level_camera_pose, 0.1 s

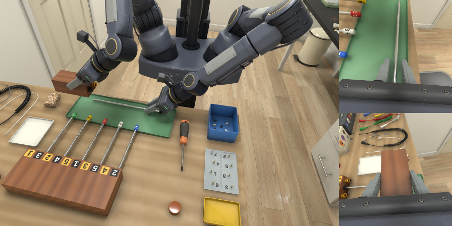R -285 471 602, -75 64 16, 21 0 98, 60. L -48 617 631, -72 68 16, 21 0 98, 24. Camera 639, 4 71 70, 100 -5 0
R429618400425564516521500598060 L488654408428568516521500598024

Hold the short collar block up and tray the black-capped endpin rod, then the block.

R429617400425564516521500598050 L488652408
